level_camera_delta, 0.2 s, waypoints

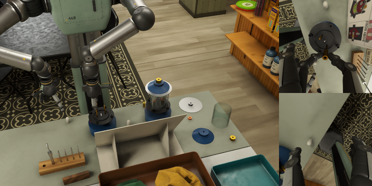R -498 1031 1188, 1 100 0, -78 1 63, 126, tips 0 -78 144, 23 77 145, 0 76 145, -23 76 145. L -244 958 1091, -2 100 6, 5 7 -100, 10, tips 0 15 145, 23 -86 141, 0 -13 147, -23 -83 143. Base. Camera 1146, -1 63 78, 100 2 0

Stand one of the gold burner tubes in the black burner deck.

R500500500500500500500t500500500i500500500m500501500r500500500 L500508500500500500490t500495498i500500500m500507497r500500500 B500500500
